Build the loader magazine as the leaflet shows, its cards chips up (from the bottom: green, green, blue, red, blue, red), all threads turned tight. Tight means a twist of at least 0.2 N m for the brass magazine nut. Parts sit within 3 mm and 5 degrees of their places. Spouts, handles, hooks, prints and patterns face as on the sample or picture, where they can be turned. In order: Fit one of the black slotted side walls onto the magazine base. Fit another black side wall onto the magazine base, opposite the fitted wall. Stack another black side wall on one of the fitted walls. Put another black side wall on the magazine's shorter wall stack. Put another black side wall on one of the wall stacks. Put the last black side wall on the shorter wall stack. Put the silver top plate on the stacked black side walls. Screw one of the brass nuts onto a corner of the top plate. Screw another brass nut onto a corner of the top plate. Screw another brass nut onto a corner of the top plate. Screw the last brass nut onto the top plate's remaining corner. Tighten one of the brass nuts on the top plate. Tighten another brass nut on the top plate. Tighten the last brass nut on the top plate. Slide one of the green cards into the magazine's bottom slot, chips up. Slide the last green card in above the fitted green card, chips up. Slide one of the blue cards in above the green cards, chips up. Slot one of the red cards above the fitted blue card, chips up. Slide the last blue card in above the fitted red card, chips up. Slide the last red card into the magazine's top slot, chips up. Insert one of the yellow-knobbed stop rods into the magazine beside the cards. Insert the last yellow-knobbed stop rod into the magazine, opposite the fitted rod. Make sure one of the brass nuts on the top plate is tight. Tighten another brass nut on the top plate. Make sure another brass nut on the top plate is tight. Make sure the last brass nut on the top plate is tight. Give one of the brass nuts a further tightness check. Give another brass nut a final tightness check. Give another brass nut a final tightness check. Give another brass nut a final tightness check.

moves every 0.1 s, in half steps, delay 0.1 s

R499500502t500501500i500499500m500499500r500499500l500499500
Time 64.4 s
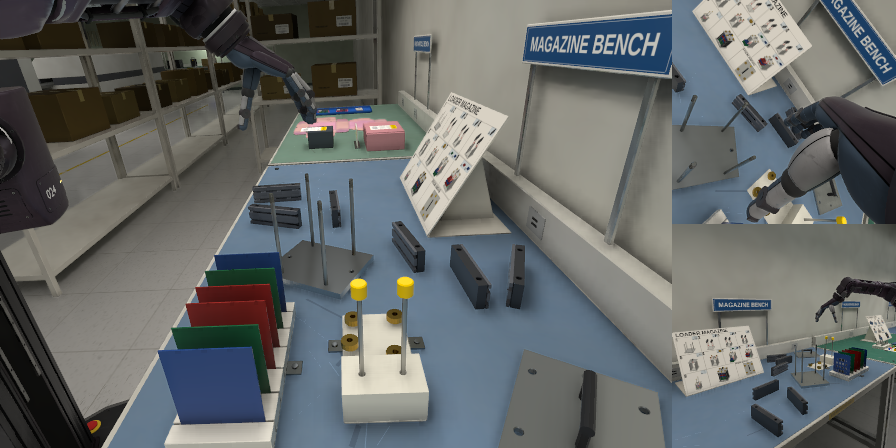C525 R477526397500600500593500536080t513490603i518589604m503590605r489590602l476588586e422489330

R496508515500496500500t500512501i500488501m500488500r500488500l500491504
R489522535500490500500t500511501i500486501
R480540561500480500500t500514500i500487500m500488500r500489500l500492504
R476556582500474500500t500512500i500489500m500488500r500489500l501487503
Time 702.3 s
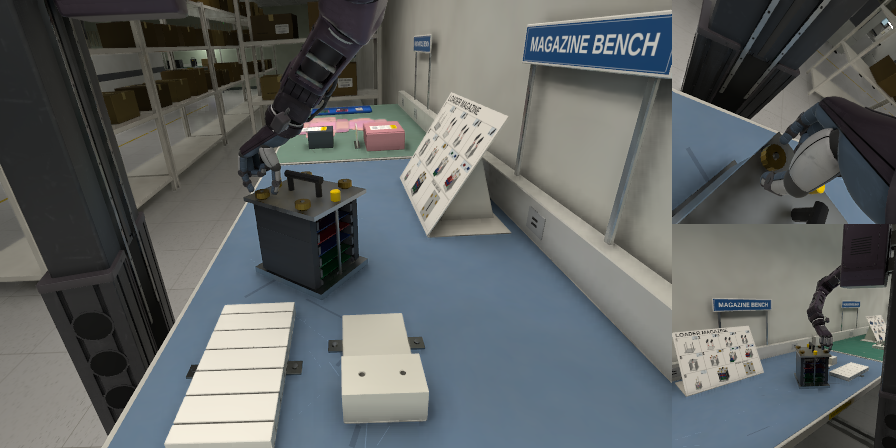C525 R464559413500600500407500536022t512515604i513564605m505536562r492534555l482532551e508480357

hold
hold
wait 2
Rt500505500i500496500
R497500503
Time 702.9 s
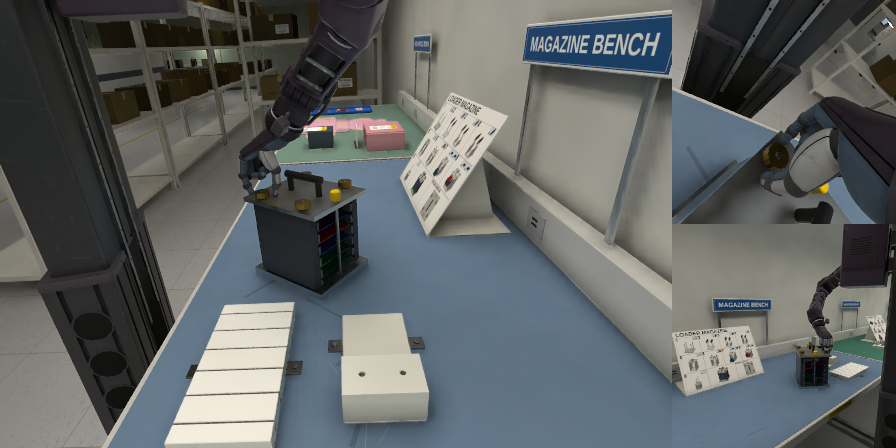C525 R464559413500600500407500536020t513516604i513563605m505536562r492534555l482532551e508480357

Rt500505500i500496500
Rt500504500i500496500
Rt500504500i500496500
Rt500504500i500496500
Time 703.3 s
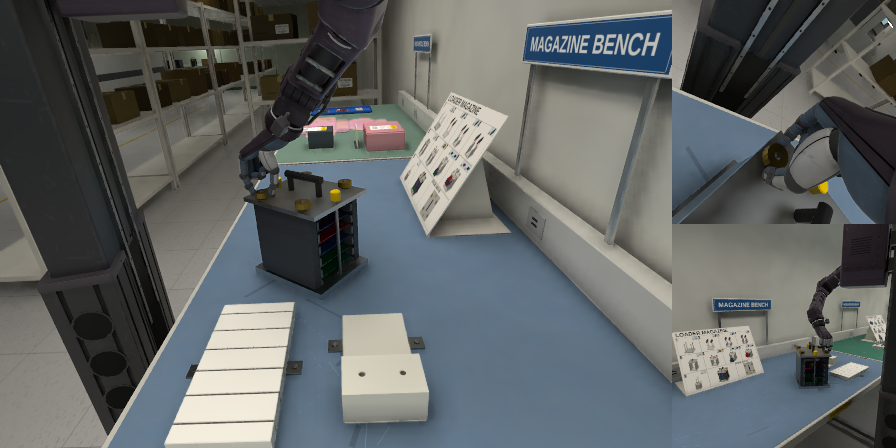C525 R464559414500600500407500536013t513521605i513558605m505536562r492534555l482532551e508480357

R497500500500510500500t500501500i500499500
R497500500500520500500t501508498i501493498m500500499r500500499l501500499
R497500500500526500500t501516495i502485495m500500497r500500497l501500498
R499500502500524500500t502521493i503480493
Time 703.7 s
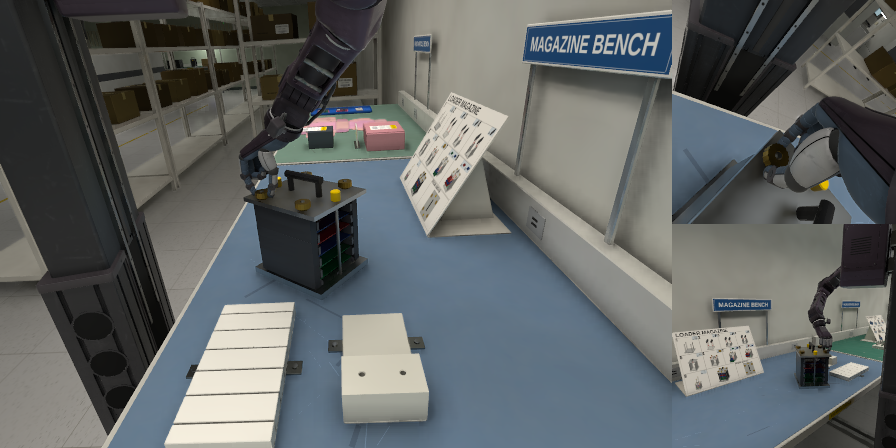C525 R464560413500600500411500545011t512523604i513557605m505536561r492534554l482533550e506480354

R499498502498516499500m500500497l501500498
Rt504520493m500500497r500500498l501500498
Rr500500498
Rm500500497r500500498l500500498
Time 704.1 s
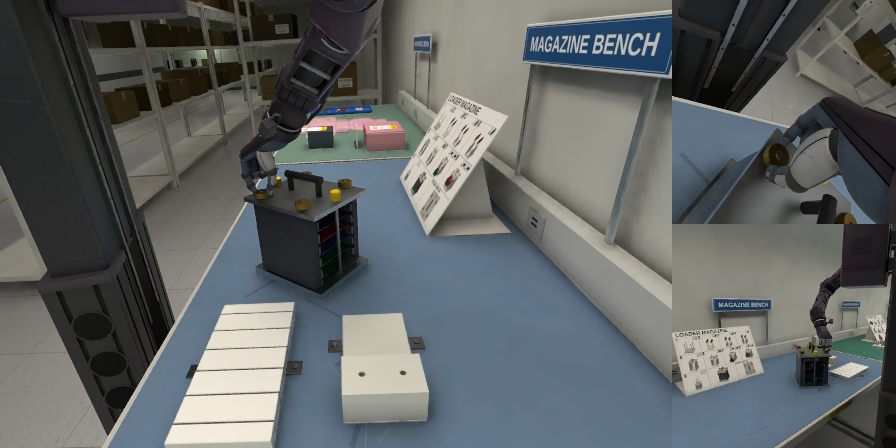C525 R464559413500600499414501551010t511523604i513556605m505536557r492534551l483533547e506481352

hold
Rm500500497r500500498l500500498
hold
R497498503
Rm500501499r500501498l500501499
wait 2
Rt506530487i504472488r499501499l500501499
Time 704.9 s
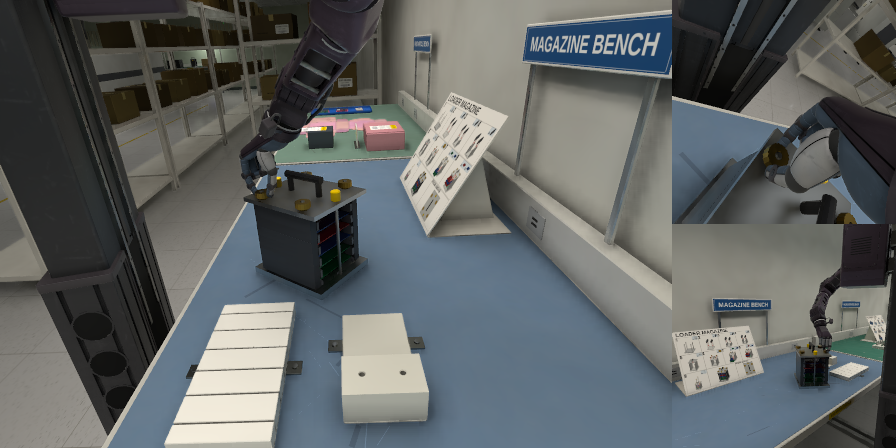C525 R464559413500600500414500551010t511523604i514556605m505537553r492534548l482534544e506481352

R499498502500502500500t507536482i506467483
R499498502500506500500t508537481i506466482r500501499
R497498500500512500500r500501499l500501499
R497498500500516500500
R499498502500516500500
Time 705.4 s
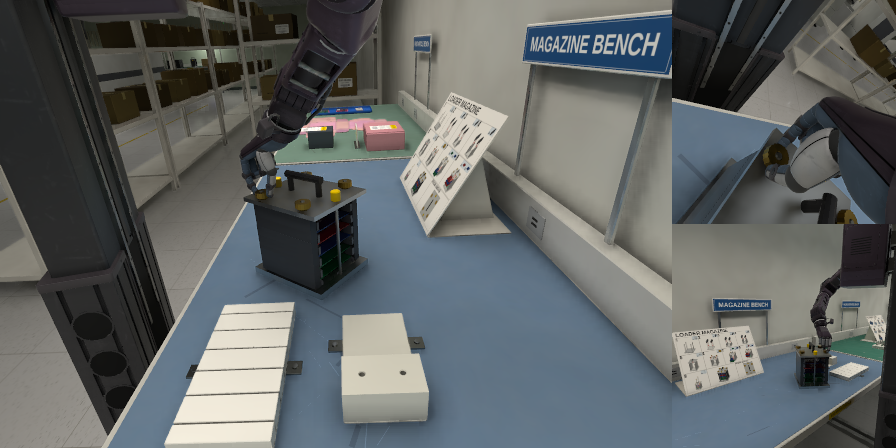C525 R463559413500600500417500556010t511524604i513555605m505537553r492536547l482535543e505481350

hold
hold
R497498503500502500500
hold
Rt511537480
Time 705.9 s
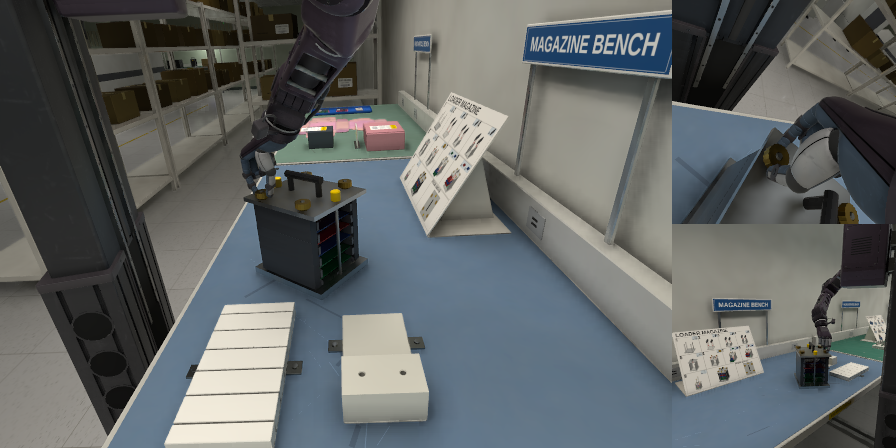C525 R463559413500600500420500560010t510524604i513555605m505537553r492536547l482535543e504482349

hold
R499498502501504498500
R499498502500510500500
R499498502500516500500
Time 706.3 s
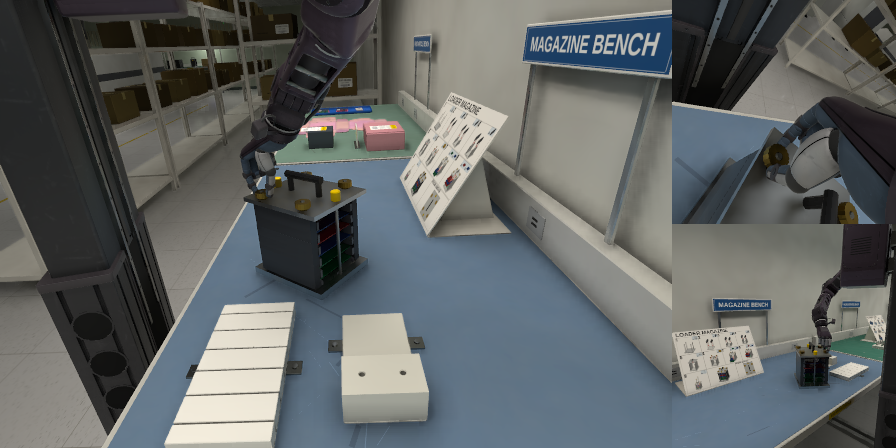C525 R463559413500600500421500562010t510524604i513555605m505537553r492536547l482535543e503482348

R499498502500518500500
R499498502501514498500
R500498503500508500500
Rt514537480
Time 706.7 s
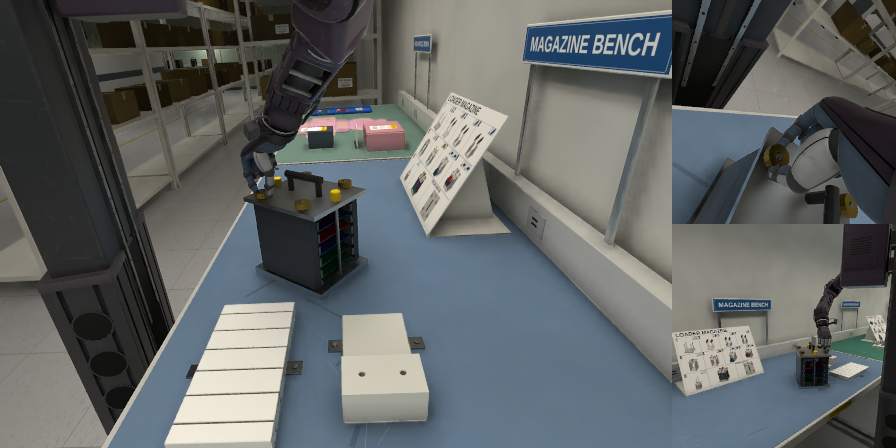C525 R463559413500600500427500568009t508524604i514555605m505537553r492536547l482535543e501483345

hold
hold
R499498502498504499500
R499498502498506499500
R499498502500508500500
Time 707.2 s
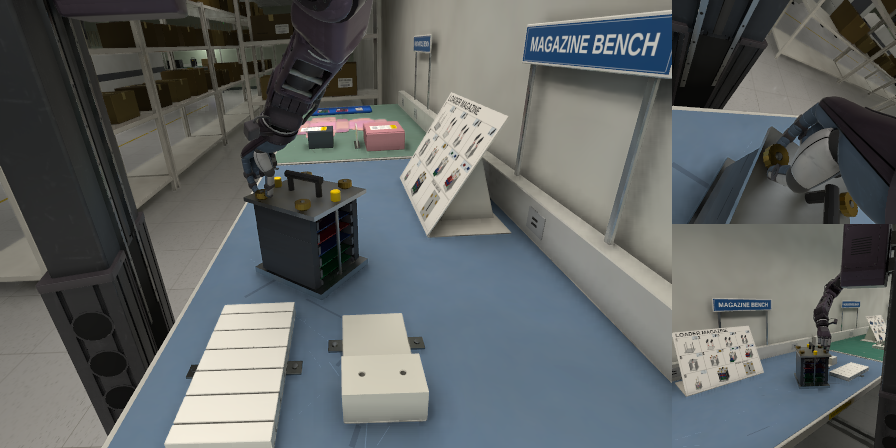C525 R463559413500600500427500569009t509524604i514555605m505537553r492536547l482535543e501483345

Rt515538479
hold
hold
R497498503500494500500t509521493i502481494
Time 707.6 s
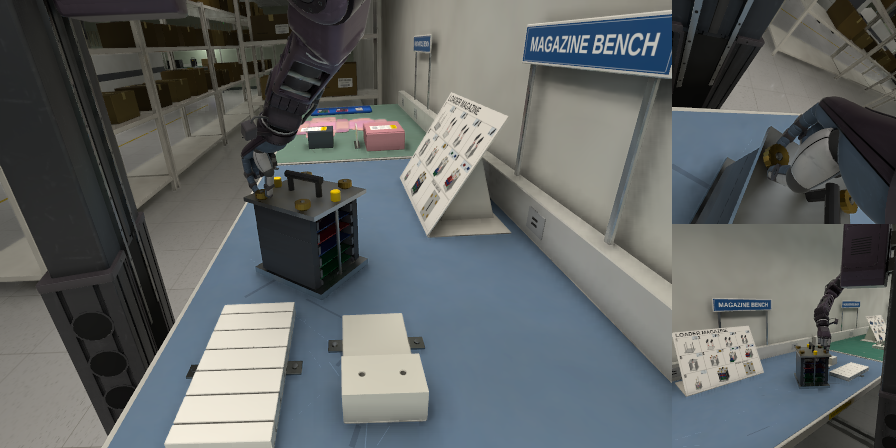C525 R463559413500600500429500570009t509524604i514555605m505537553r492536547l482535543e501483344

R497498503500484500500t499500500i500499500
R499498502500476500500t500498500i500502500
R499498502498476499500t500497500i500504500e522484529
R500498503498484499500t502492500i500507500m500500502r500500501l500500501
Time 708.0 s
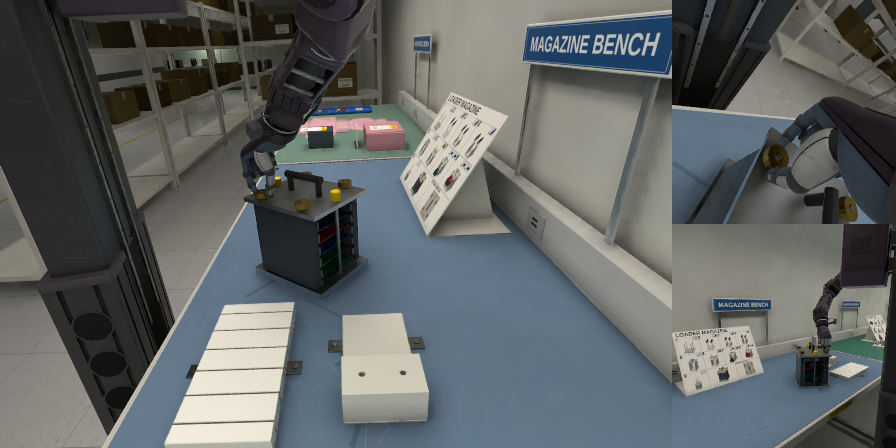C525 R463559413500600500422500562013t508521604i514558605m505537553r492536547l482535543e504482349

Rt503493500i499507500m500500505r500499503l501497503
Rt503496500i499502500m500499506r500498506l500499503
Rt502500500i499499500m500499506r500500504l501499505
Rm500500504r500500502
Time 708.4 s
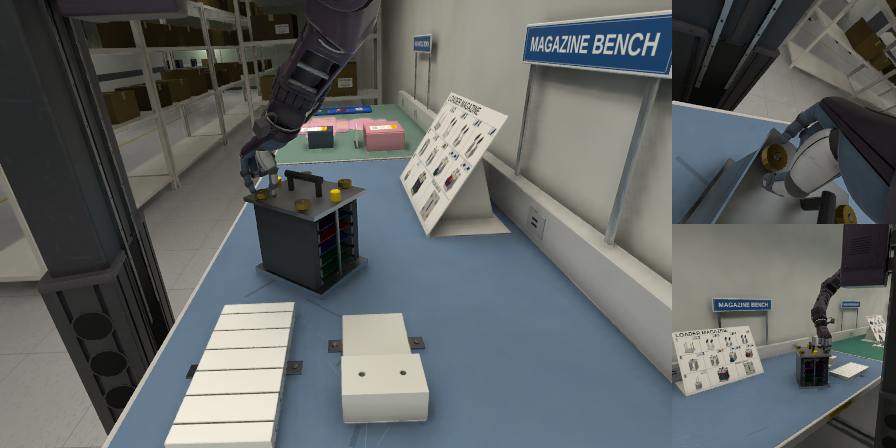C525 R464559413500600500419500558022t512515604i513563605m505537558r492534551l482534545e505481350

R499490502t501500500i500501500m500500503r500500502l500499503
R499472502i500501500l500499502
R513454490r500500502l500500501
R536444470500502500500r500500502l500500501
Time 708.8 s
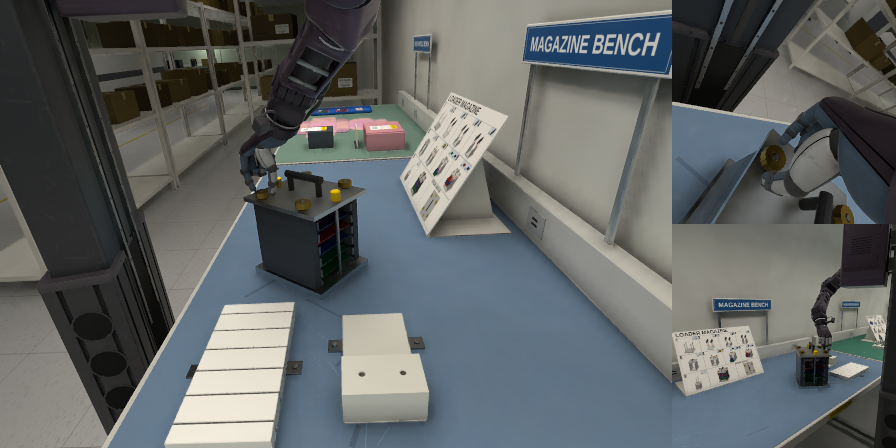C525 R464556413500600500419500558021t512515604i513563605m505536562r492534553l482533549e505478348

R564456449
R583484436500504500500
R581516438
R564538452500502500500
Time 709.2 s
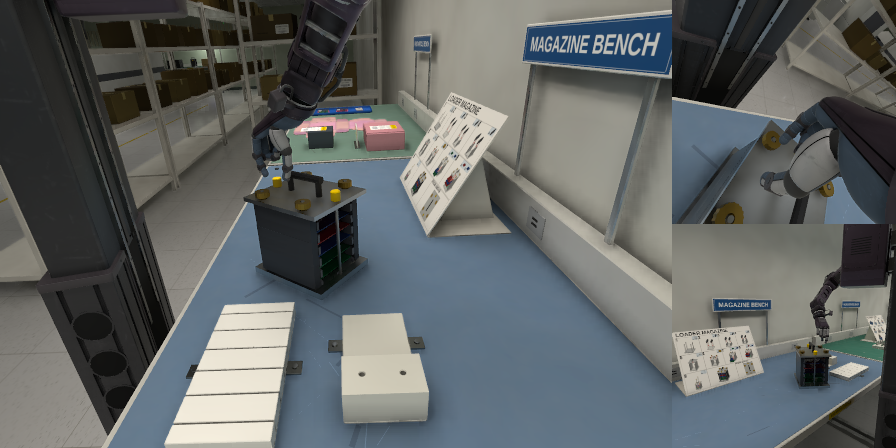C525 R476550403500600500420500560022t513515604i513563605m505536562r492534555l482533550e502468337

R537548471
R516546490
R504536498
hold
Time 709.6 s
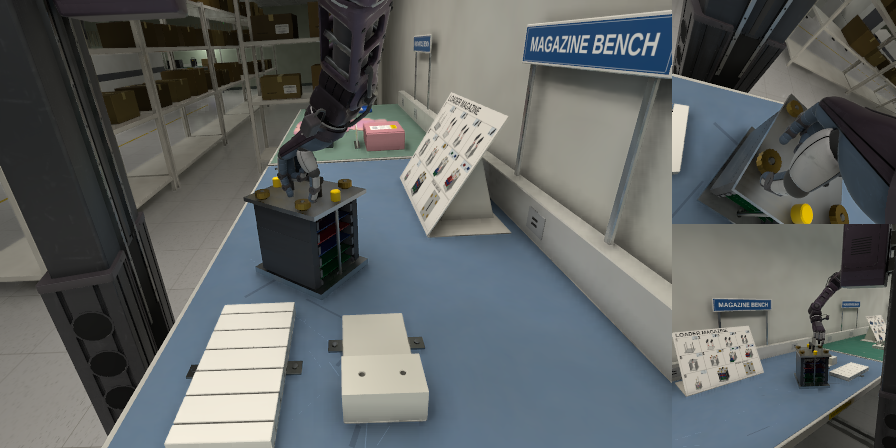C525 R483558398500600500420500560022t513515604i513563605m505536562r492534555l482533550e501472337

hold
hold
Rt500505500i500495500
hold
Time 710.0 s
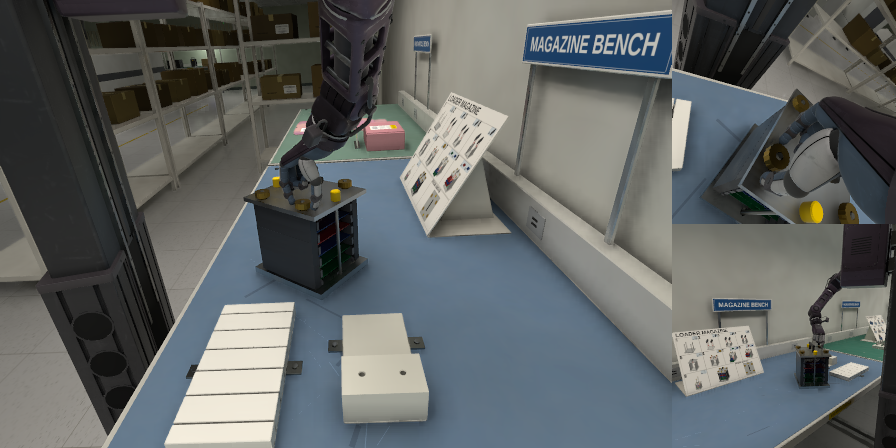C525 R483560398500600500420500560020t513516604i513562605m505536562r492534555l482533550e501473337

hold
Rt500504500i500496500
Rt500504500i500496500
R497500503501502498500t500504500i500495500
R499500502501510498500t500503499i500496499
